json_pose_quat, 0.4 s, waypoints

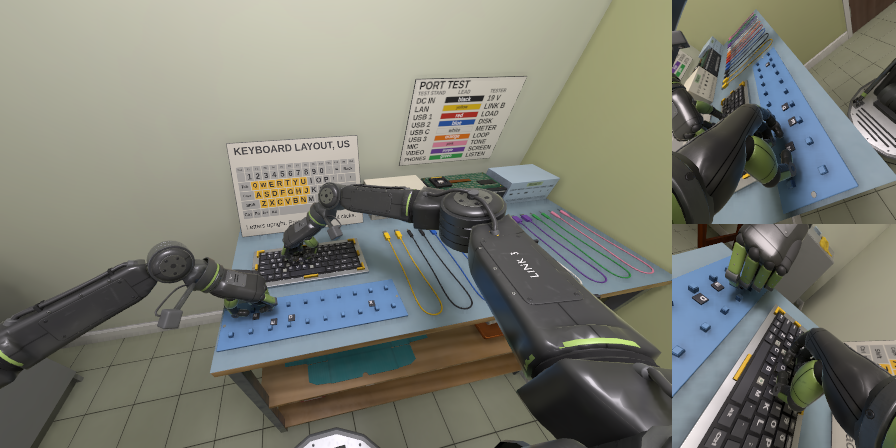R 553 -4 18, 1 0 -100, 1 100 0, 4, tips 18 33 107, 18 59 108, 6 45 63, -10 43 56, -22 42 51. L 411 114 13, -1 0 -100, -1 100 0, 11, tips 17 -29 107, 18 -65 107, 6 -44 74, -10 -40 66, -21 -39 59. Base. Camera 107 -16 516, 75 -16 -64, -20 -98 0
{"right": {"position": [0.553, -0.004, 0.018], "rotation": [0.005, 0.005, 1.000, -0.001], "gripper": 0.004, "thumb": [0.018, 0.033, 0.107], "index": [0.018, 0.059, 0.108], "middle": [0.006, 0.045, 0.063], "ring": [-0.010, 0.043, 0.056], "little": [-0.022, 0.042, 0.051]}, "left": {"position": [0.411, 0.114, 0.013], "rotation": [0.003, 0.004, -1.000, 0.000], "gripper": 0.011, "thumb": [0.017, -0.029, 0.107], "index": [0.018, -0.065, 0.107], "middle": [0.006, -0.044, 0.074], "ring": [-0.010, -0.040, 0.066], "little": [-0.021, -0.039, 0.059]}, "base": [0.000, 0.000, 0.000]}

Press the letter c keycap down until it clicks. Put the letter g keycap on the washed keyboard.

{"right": {"position": [0.554, -0.004, 0.010], "rotation": [0.000, 0.009, 1.000, 0.000], "gripper": 0.000, "thumb": [0.018, 0.038, 0.104], "index": [0.020, 0.053, 0.105], "middle": [0.006, 0.044, 0.064], "ring": [-0.010, 0.043, 0.055]}, "left": {"position": [0.413, 0.115, -0.001], "rotation": [0.003, -0.004, -1.000, 0.001], "gripper": 0.009, "thumb": [0.017, -0.031, 0.107], "index": [0.018, -0.063, 0.108], "middle": [0.007, -0.044, 0.075], "ring": [-0.010, -0.041, 0.066], "little": [-0.021, -0.039, 0.060]}}
